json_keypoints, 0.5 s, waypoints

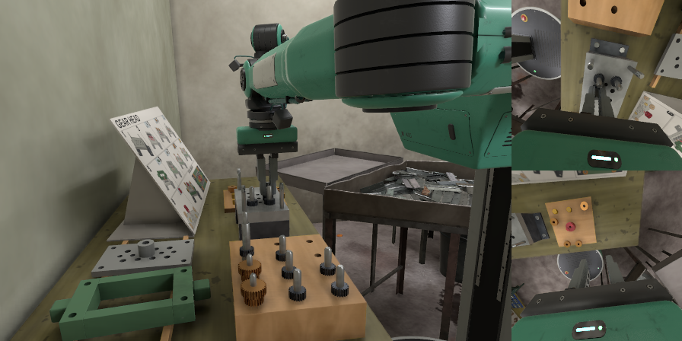R 421 -289 1048, 1 1 -100, 0 -100 -1, 36. L 490 14 942, 0 0 -100, 100 -6 0, 8. Camera 617 655 1141, -15 -96 -24, -99 17 -4
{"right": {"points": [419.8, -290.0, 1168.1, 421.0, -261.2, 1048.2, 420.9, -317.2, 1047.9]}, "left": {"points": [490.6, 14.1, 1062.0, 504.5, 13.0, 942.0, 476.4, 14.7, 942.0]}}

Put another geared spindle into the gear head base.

{"right": {"points": [419.6, -289.7, 1168.1, 420.9, -261.1, 1048.2, 420.8, -317.0, 1047.9]}, "left": {"points": [491.1, 13.5, 1064.6, 512.0, 11.9, 944.6, 470.0, 14.5, 944.6]}}
